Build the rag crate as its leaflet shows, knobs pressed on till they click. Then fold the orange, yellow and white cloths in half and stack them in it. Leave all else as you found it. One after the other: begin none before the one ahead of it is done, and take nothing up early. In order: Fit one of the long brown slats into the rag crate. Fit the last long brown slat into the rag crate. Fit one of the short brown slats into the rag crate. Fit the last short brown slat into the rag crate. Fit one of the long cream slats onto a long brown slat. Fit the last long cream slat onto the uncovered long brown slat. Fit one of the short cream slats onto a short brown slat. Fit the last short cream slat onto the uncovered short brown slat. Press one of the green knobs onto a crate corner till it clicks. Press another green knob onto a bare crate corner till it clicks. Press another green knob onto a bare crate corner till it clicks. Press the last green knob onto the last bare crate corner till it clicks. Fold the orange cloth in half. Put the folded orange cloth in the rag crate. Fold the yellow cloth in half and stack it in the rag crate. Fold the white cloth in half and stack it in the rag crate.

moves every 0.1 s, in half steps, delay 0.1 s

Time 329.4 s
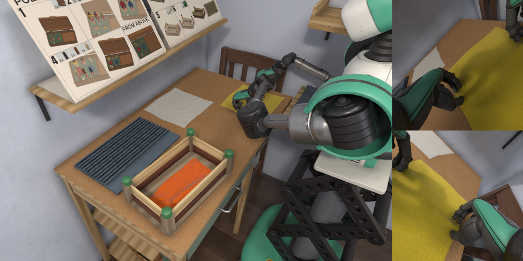C540 R582691561499600501411499546021t515523625i524561627m506557625r490540566l478539559e668653497 L553693515501600499575498434016t514468625i524433625m507441625r490460566l479461559e544631418

Rm500495500 Lt501498500m500505500
Rm500495500 Lm500505500
Rm500495500 Lm500505500
Rm500495500 Lm500506500
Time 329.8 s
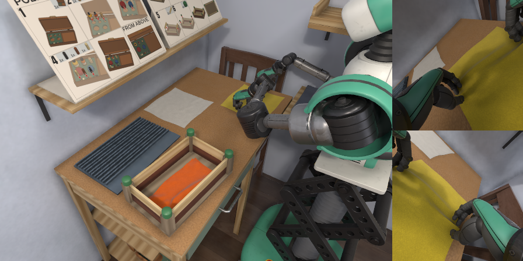C540 R582691560500600500411499546017t514525624i524561625m506552625r490540566l478539559e668653497 L553693515501600499575498434013t515467625i523433625m507446626r490460566l479461559e544631418

Rt501506499i499498500m500498499 Lm500506499
Rt502515497i499494499m499496497r500500498l501500499 Lt501489497i500504499m499504498
Rt503523494i498491497m499493495r500500497l501500497 Lt502480493i499508498m499507495r500500497l500500498
Rt502522493i498490496m499492495 Lt502474490i499511497m498509494l501500497
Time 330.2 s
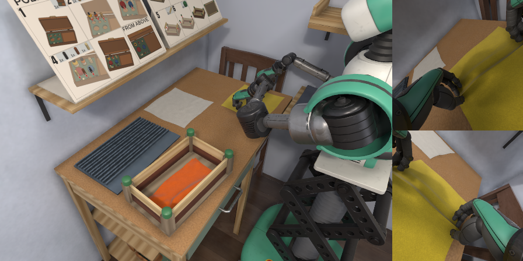C540 R582691560500600500411500546006t515532623i523558625m506547623r490540565l479539559e668653497 L553693515501600499575498434007t516464624i523435625m507449625r490460566l479461559e544631418

Rt501515495i499492497m499493497r500500497l501500497 Lt501480492r500500497
Rr500500497 Li500504499r500500497l501499497
Ri500496499m499492496l500500498
Rt501514495i499495499m500492496r500500497l500500498 Lr500500497l500500498
